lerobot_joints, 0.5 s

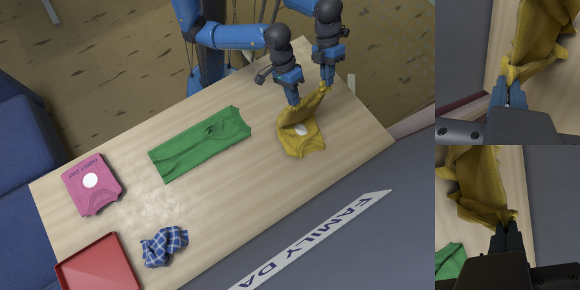R joints -28 2 119 -12 -84 -67, 520 -37 258, 62 9 -78, 78 1 62, 5. L joints -17 -2 124 -6 -83 -76, 519 108 259, 62 -8 -78, -78 -1 -63, 7. Torso joints 796. Base. Camera 714 -448 993, -25 15 -96, 51 86 0
{"right_j1.pos": -27.9, "right_j2.pos": 2.0, "right_j3.pos": 119.0, "right_j4.pos": -12.3, "right_j5.pos": -84.0, "right_j6.pos": -67.4, "right_grip.pos": 6, "left_j1.pos": -16.8, "left_j2.pos": -2.1, "left_j3.pos": 123.9, "left_j4.pos": -6.2, "left_j5.pos": -83.1, "left_j6.pos": -75.6, "left_grip.pos": 8, "t1.pos": 796.1, "forward.pos": 0.0, "left.pos": 0.0, "turn_left.pos": 0.0}

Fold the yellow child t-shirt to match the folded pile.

{"right_j1.pos": -30.6, "right_j2.pos": -3.2, "right_j3.pos": 119.7, "right_j4.pos": -12.3, "right_j5.pos": -83.4, "right_j6.pos": -63.7, "right_grip.pos": 0, "left_j1.pos": -17.8, "left_j2.pos": -8.2, "left_j3.pos": 124.9, "left_j4.pos": -5.6, "left_j5.pos": -81.6, "left_j6.pos": -73.9, "left_grip.pos": 7, "t1.pos": 796.1, "forward.pos": 0.0, "left.pos": 0.0, "turn_left.pos": 0.0}
